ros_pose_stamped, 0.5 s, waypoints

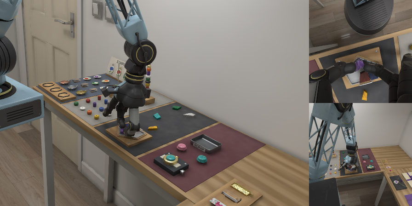R 358 -294 27, -9 8 -99, 44 90 3, 17, tips 0 -23 158, 30 115 165, 0 17 160, -30 115 164. Base. Camera -342 -931 539, 74 55 -39, 63 -77 9
pose: {position: {x: 0.3580, y: -0.2939, z: 0.0267}, orientation: {x: -0.227, y: -0.972, z: -0.029, w: 0.054}}
gripper: {position: 0.0165}
thumb: {thumb_x: 0.0000, thumb_y: -0.0225, thumb_z: 0.1577}
index: {index_x: 0.0303, index_y: 0.1151, index_z: 0.1652}
middle: {middle_x: 0.0000, middle_y: 0.0173, middle_z: 0.1598}
ring: {ring_x: -0.0303, ring_y: 0.1146, ring_z: 0.1643}
base: {forward: 0.0000, left: 0.0000, turn_left: 0.000}

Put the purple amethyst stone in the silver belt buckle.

pose: {position: {x: 0.3569, y: -0.2940, z: 0.0205}, orientation: {x: -0.226, y: -0.972, z: -0.028, w: 0.053}}
gripper: {position: 0.0140}
thumb: {thumb_x: 0.0000, thumb_y: -0.0217, thumb_z: 0.1577}
index: {index_x: 0.0303, index_y: 0.1194, index_z: 0.1614}
middle: {middle_x: 0.0000, middle_y: 0.0159, middle_z: 0.1595}
ring: {ring_x: -0.0303, ring_y: 0.1147, ring_z: 0.1643}
